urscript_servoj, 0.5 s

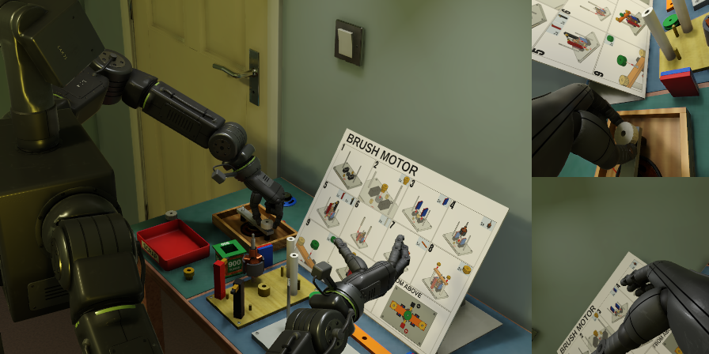R joints -6 53 -3 125 30 -6 119, 505 -221 250, 42 89 16, 90 -43 1, 81, tips 13 -10 103, 18 89 104, 3 90 105, -11 90 102, -24 88 86. L joints 97 54 -121 100 89 -29 1, 538 208 53, -1 2 -100, -72 70 2, 11, tips 12 -22 104, 12 -55 105, 5 -37 57, -8 -34 51, -17 -33 46. Torso joints 671. Base. Camera -98 -1059 884, 40 80 -45, 90 -45 0
servoj([-0.0995, 0.9219, -0.0514, 2.1757, 0.5210, -0.0991, 2.0742]) # right
rq_move(0) # right
set_thumb([0.013, -0.010, 0.103]) # right
set_index([0.018, 0.089, 0.104]) # right
set_middle([0.003, 0.090, 0.105]) # right
set_ring([-0.011, 0.090, 0.102]) # right
set_little([-0.024, 0.088, 0.086]) # right
servoj([1.6881, 0.9483, -2.1055, 1.7421, 1.5464, -0.5018, 0.0166]) # left
rq_move(220) # left
set_thumb([0.012, -0.022, 0.104]) # left
set_index([0.012, -0.055, 0.105]) # left
set_middle([0.005, -0.037, 0.057]) # left
set_ring([-0.008, -0.034, 0.051]) # left
set_little([-0.017, -0.033, 0.046]) # left
set_torso([0.671])
set_base([0.000, 0.000, 0.0000])

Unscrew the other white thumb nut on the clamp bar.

servoj([-0.0973, 0.9233, -0.0509, 2.1764, 0.5224, -0.1020, 2.0757]) # right
servoj([1.5497, 0.8561, -1.9331, 1.9346, 0.7228, -1.1771, 1.6209]) # left
rq_move(255) # left
set_thumb([0.014, -0.039, 0.099]) # left
set_index([0.016, -0.036, 0.099]) # left
set_middle([0.005, -0.038, 0.053]) # left
set_ring([-0.008, -0.035, 0.048]) # left
set_little([-0.017, -0.034, 0.044]) # left
set_torso([0.669])
set_base([0.000, 0.000, -0.0002])
